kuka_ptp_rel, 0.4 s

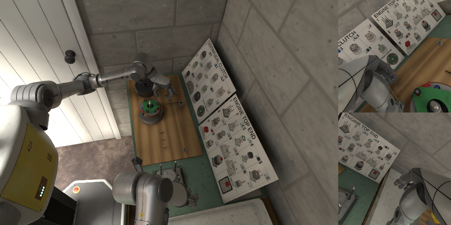R joints 78 53 -53 118 -118 96 -105, 553 -96 311, 0 0 -100, 100 0 0, 104, tips 9 -10 133, 25 112 135, 7 113 135, -11 113 131. L joints 5 49 10 115 56 -80 5, 550 488 129, 0 -6 -100, -98 21 -1, 51, tips 13 -18 134, 25 -86 135, 6 -84 135, -11 -44 71. Torso joints 731. Base. Camera 511 -262 1041, 6 57 -82, 100 -7 2

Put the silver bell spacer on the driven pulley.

R: PTP_REL {A1 0.02, A2 0.01, A3 0.01, A4 0.07, A5 0.01, A6 0.05, A7 0.06}
L: PTP_REL {A1 9.35, A2 -0.19, A3 -7.27, A4 -12.20, A5 -0.57, A6 3.18, A7 -6.77}
L: GRIP(41.2)
L: SET_thumb({thumb_x -0.3, thumb_y 0.3, thumb_z 0.0})
L: SET_index({index_x 1.0, index_y 1.9, index_z 0.0})
L: SET_middle({middle_x 0.2, middle_y 2.3, middle_z 0.0})
